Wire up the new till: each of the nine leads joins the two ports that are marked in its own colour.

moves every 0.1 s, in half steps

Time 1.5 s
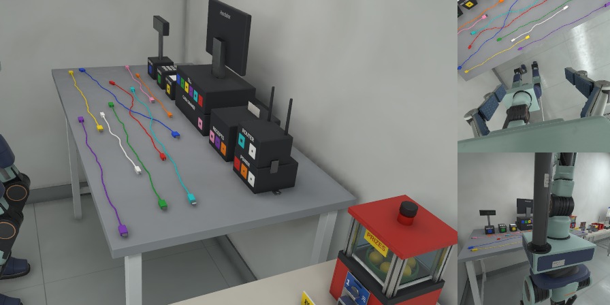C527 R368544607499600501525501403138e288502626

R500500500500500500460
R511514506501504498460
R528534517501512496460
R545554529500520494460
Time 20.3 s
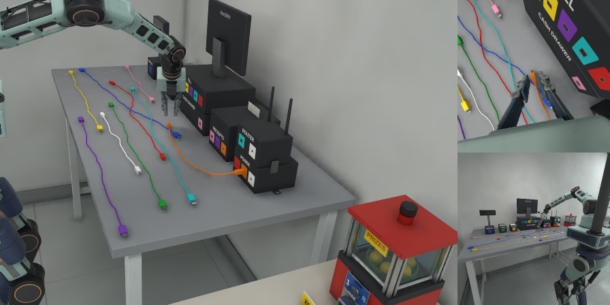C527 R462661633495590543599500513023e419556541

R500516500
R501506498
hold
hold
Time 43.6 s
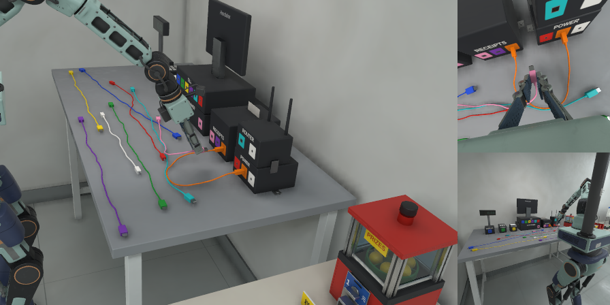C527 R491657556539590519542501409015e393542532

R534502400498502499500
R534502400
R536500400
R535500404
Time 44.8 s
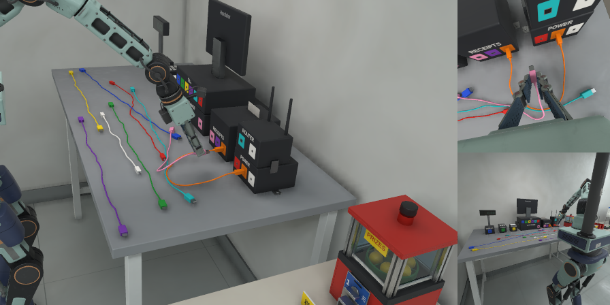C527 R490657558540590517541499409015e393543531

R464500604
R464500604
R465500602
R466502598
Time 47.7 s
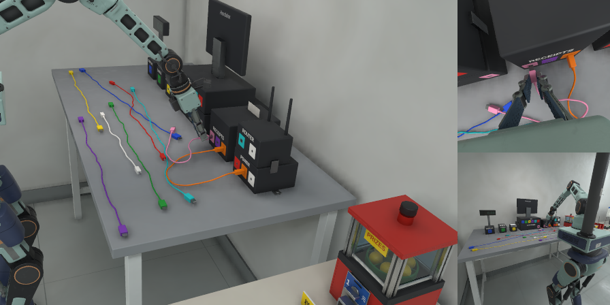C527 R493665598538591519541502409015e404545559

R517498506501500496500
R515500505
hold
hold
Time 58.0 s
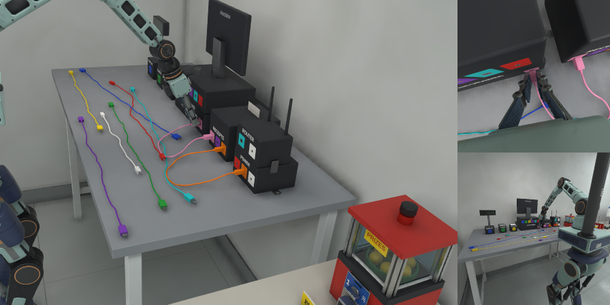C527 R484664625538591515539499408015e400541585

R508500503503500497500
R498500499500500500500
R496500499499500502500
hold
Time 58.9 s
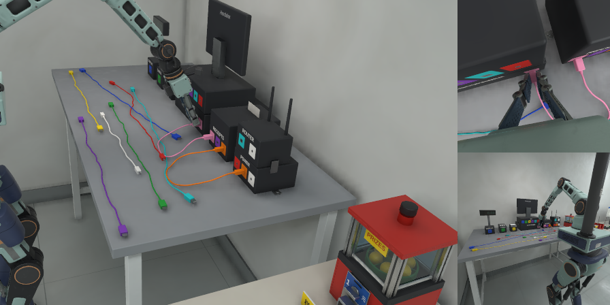C527 R484664625538591516540499408015e400541584

hold
hold
hold
hold
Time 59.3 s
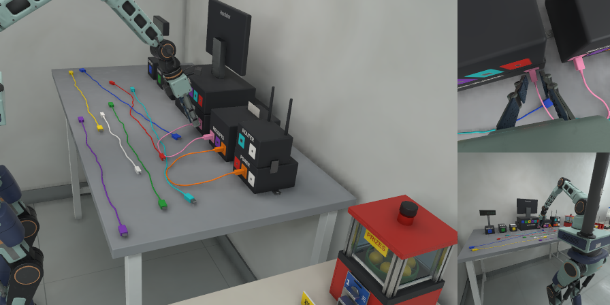C527 R483664624537592515539499408032e400541584

R499496497
R491478497
R477460498500498500500
R455460518500488500500
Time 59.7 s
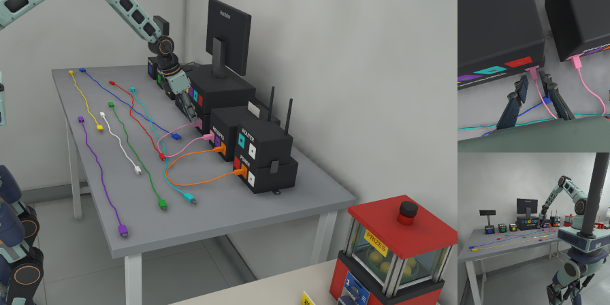C527 R481660624537591516540499408032e397537583

R436474541500476500500
R428488557500468500500
R426498562500464500500
R426500562500464500500
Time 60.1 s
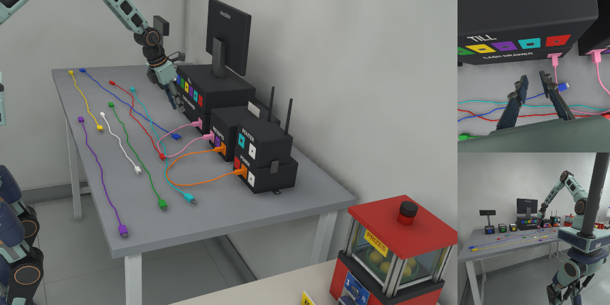C527 R466656635533591524559499420032e392530582

R425502564500464500500
R425500566500462500500
R423500566502462501500
R424500564501464503500
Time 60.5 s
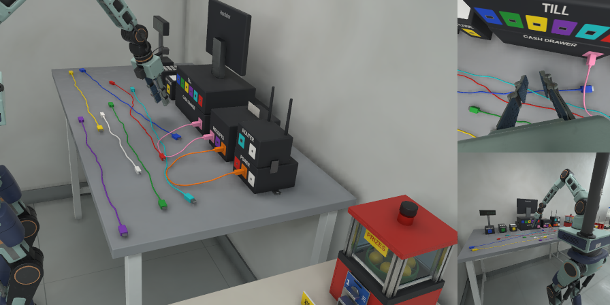C527 R449656649526591532579499439032e390529582

R424500564499464502500
R423502566500464500500
R425502564502464501500
R424502564502464501500
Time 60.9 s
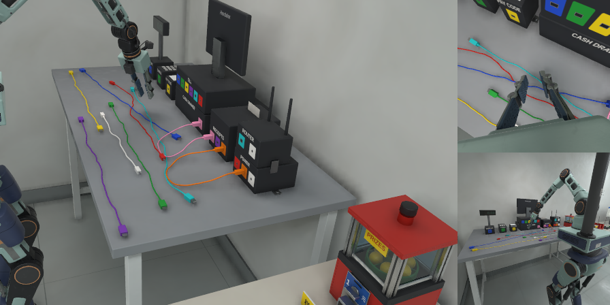C527 R432656664516591538593499464032e390529584

R426500562502464501500
R423500566502464501500
R426500562500464500500
R425500564500464500500
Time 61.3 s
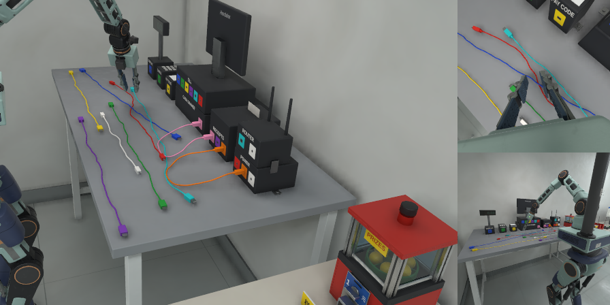C527 R416656677505591542599499490032e391532588

R423500566501464503500e521528518
R424500562501464503500e520532520
R424500562502464501500e515532529
R421500565502464501500
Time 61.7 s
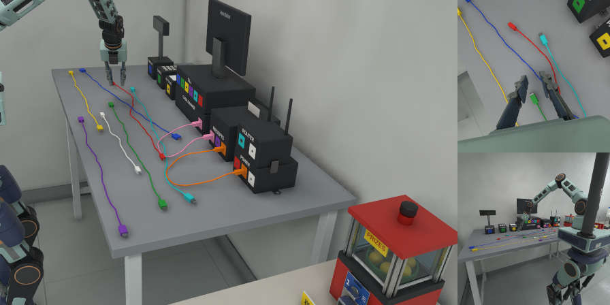C527 R399656692493591542598500518032e395538594

R424500564502464501500
R426500562500464500500
R426500562500466500500
R429500559502468501500
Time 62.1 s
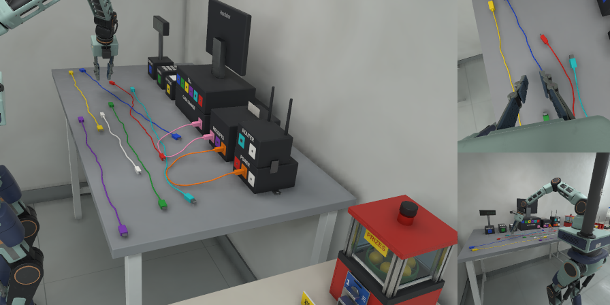C527 R382656706481591538590500544032e396546605

R437500549502470501500
R453500536502478501500
R470500525500486500500
R484500513500492500500
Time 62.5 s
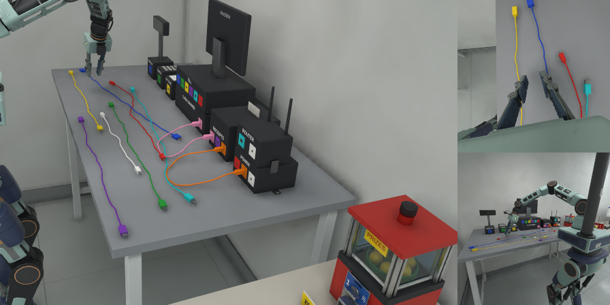C527 R371656714475590535581500559032e395552612

hold
hold
hold
hold
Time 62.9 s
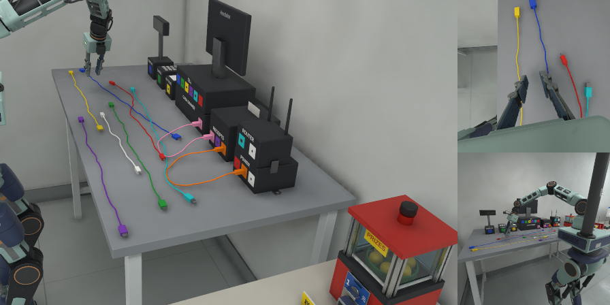C527 R371656715474590534580500560032e395552613

hold
B500502500
B500506500
B500510500
R499500502 B500515500
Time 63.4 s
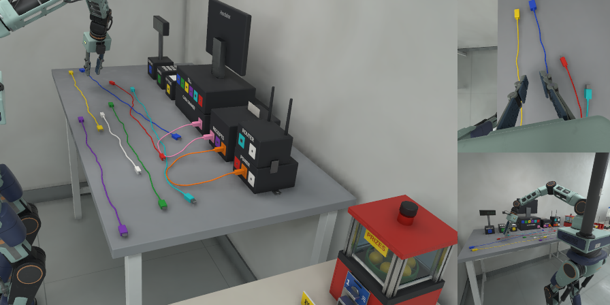C527 R370656717474590534580500560032e394552615

B500519500
B500524500
B500527500
B500530500
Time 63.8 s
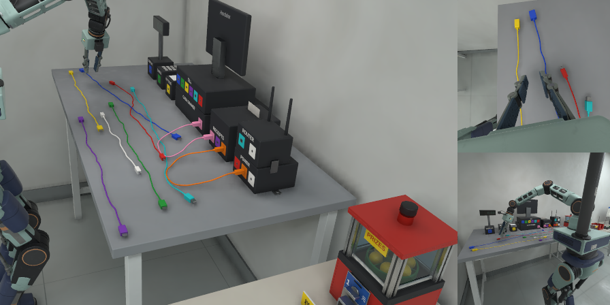C527 R366656726474590534580500560032e390552624

B500532500
B500534500
B500535500
B500537500
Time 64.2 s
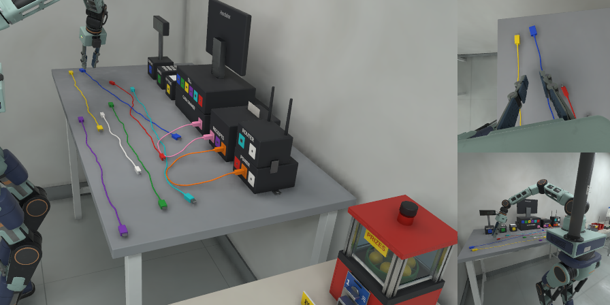C527 R360656740474590534580500560032e384552638

B500537500
B500537500
B500536500
B500535500
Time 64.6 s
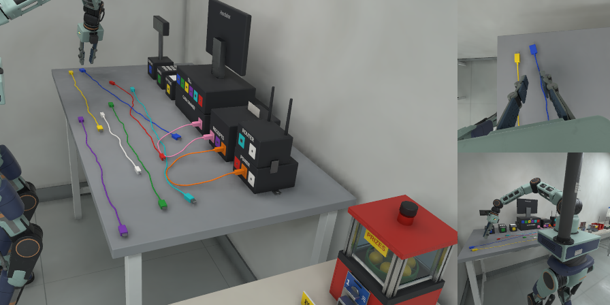C527 R353656755474590534580500560032e377552653

B500533500
B500531500
B500528500
B500526500
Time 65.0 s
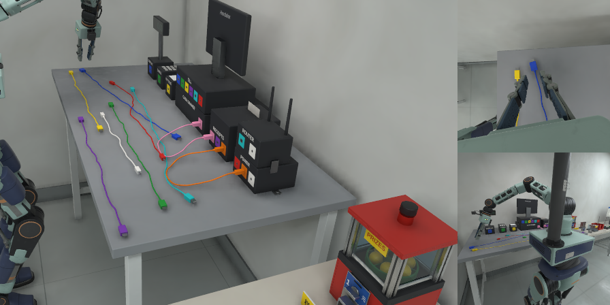C527 R347656767474590534580500560032e372552665

B500522500
B500518500
B500513500
B500509500
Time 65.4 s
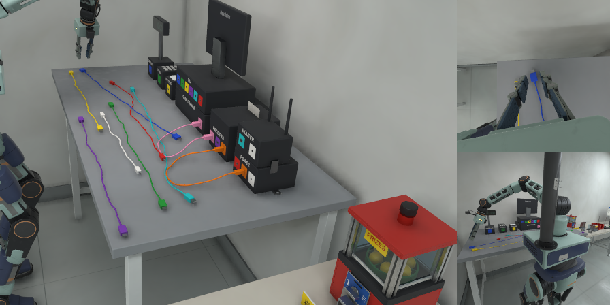C527 R344656775474590534580500560032e368552673

B500505500
hold
hold
hold
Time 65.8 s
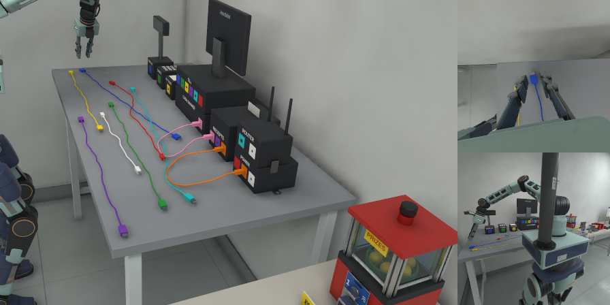C527 R344656776474590534580500560032e368552674

hold
hold
R500516500
R499530497
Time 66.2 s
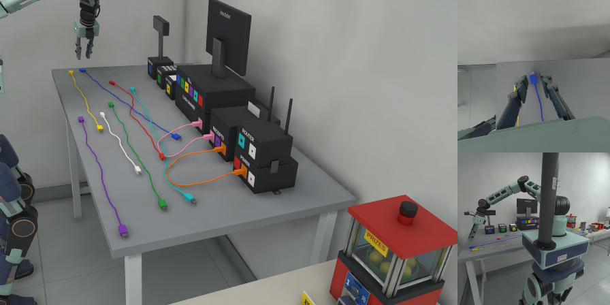C527 R344658776474590534580500560032e368553674

R499532497
R498522499
R500516500
R500510500
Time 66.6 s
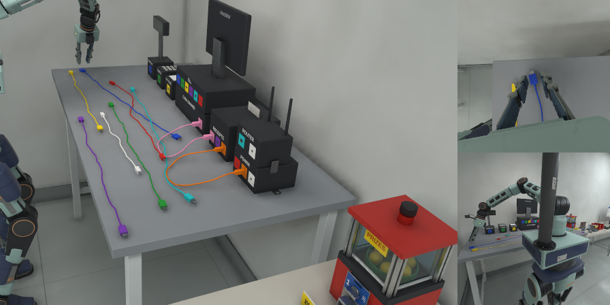C527 R343663776474590534580500560032e368556676

hold
hold
hold
R498516495
R495532492502498501500
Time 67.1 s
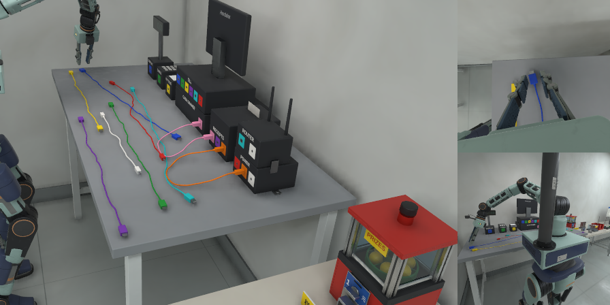C527 R343664775474590534580500560032e368556676

R496536492
R499534496
R498526499
R500516500
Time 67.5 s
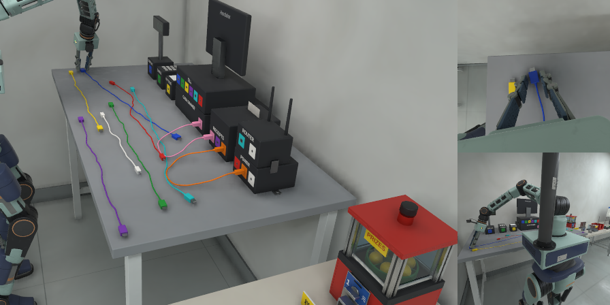C527 R342671774473590535579500561032e370560677

R500508500
R500502500
hold
hold
R500502500500500500468
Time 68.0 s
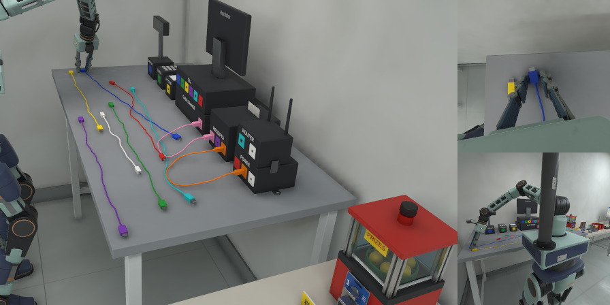C527 R342672774473590535579500561032e370560677

hold
hold
hold
hold
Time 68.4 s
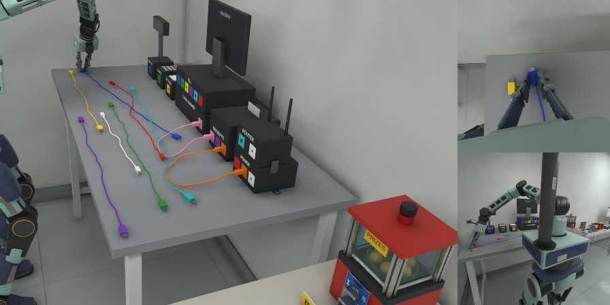C527 R342672774473590535579500561021e370560677

hold
R499486502
R499460502500502500500
R496432511500506500500
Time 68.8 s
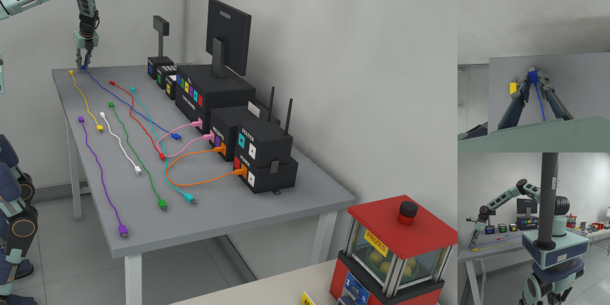C527 R342666775474590535580500560021e369558676

R490410526500512500500
R484404539497518501500
R480408548499524502500
R483412551500528500500
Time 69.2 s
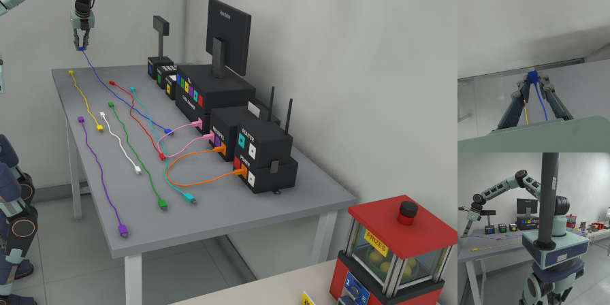C527 R339646784479590538588500547021e361546677

R489416547500532500500
R502434535502534501500e459462506
R519458518502536501500
R537486503502536501500
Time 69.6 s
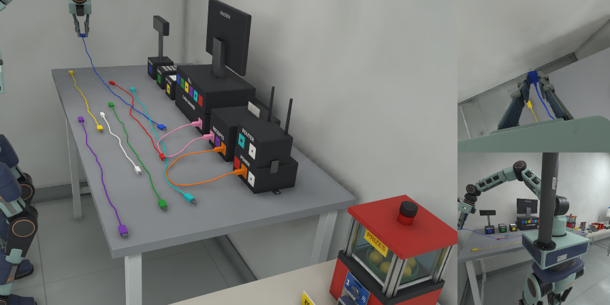C527 R341634790490590543598500522021e351537679

R546506489500536500500
R554518481500536500500
R557522478501536498500
R555524478500536500500
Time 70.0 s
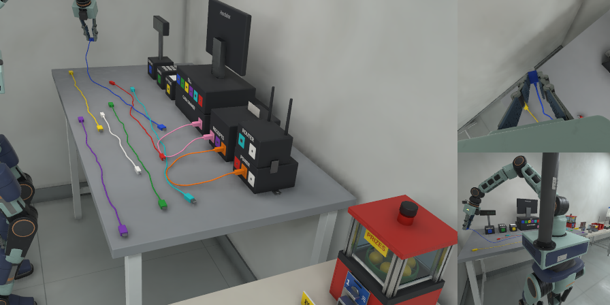C527 R353638786502590544600500495021e347533678

R554522479500536500500
R555522478500536500500
R557522478501538498500
R555522478498536499500
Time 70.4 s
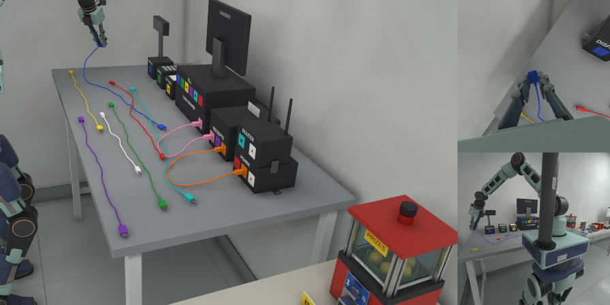C527 R365643781514590542594501467021e342531680

R555522478498536499500
R555522478500536500500
R555522478501536498500
R555522478501536498500
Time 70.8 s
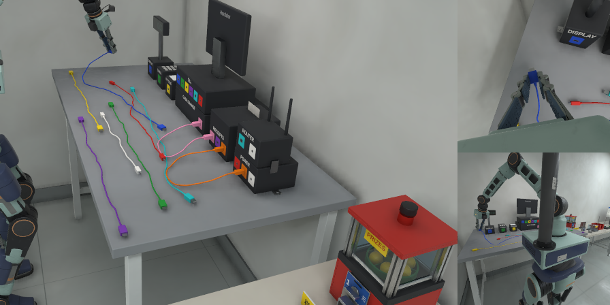C527 R378648776525590536582501442021e338531684

R555522478500536500500
R557524478500538500500
R554522479500536500500
R553522477498536499500
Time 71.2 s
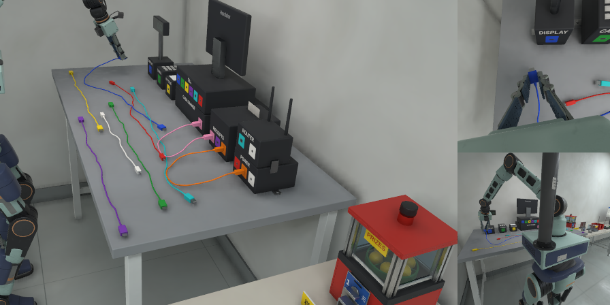C527 R390653771534590528562501422021e336535689

R558522476501538498500
R556530482501534498500
R555540490500526500500
R549542501500516500500
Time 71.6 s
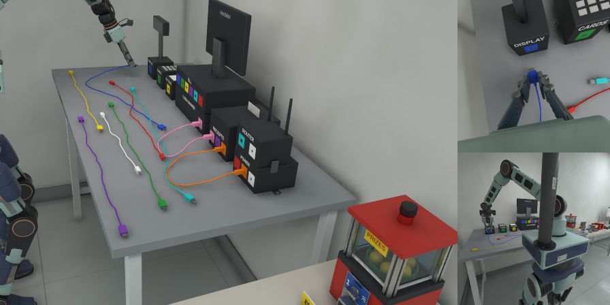C527 R402661767539590519543500410021e337542695

R542536509
R530522511501502498500
R519508507
R509500503
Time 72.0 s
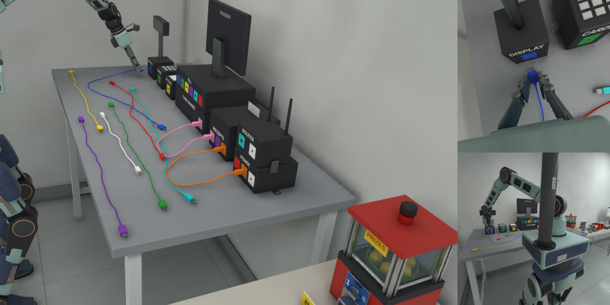C527 R408665769540590518541500409021e341549698

R503498503
R501500503
hold
hold
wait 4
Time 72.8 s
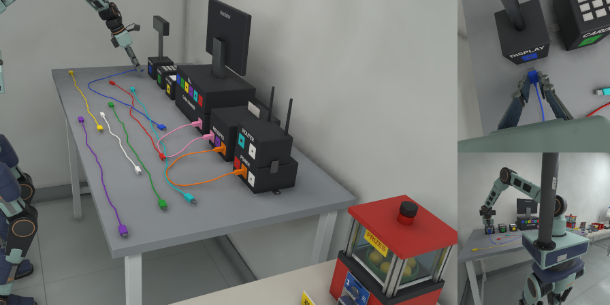C527 R408665770540590518541500409021e342550698

R511500504497502501500
R523500506495504502500
R527500508
R524500509500502500500
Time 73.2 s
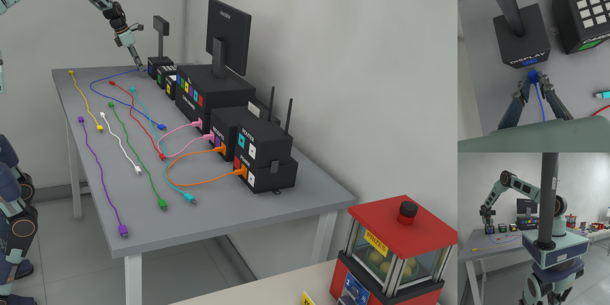C527 R412665771539591515539498408021e345554698

R518500509
R516500508501500498500
R515500505
R513498505501500498500
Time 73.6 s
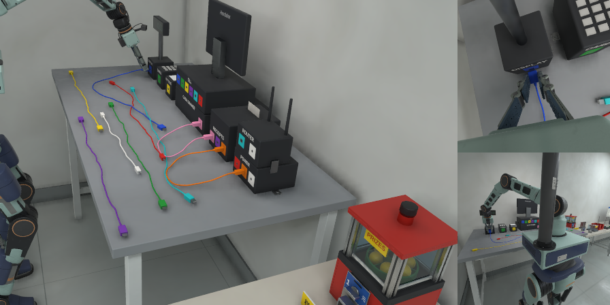C527 R415665772540591515539498408021e346557699

R513500505
hold
hold
R519500507503500497500
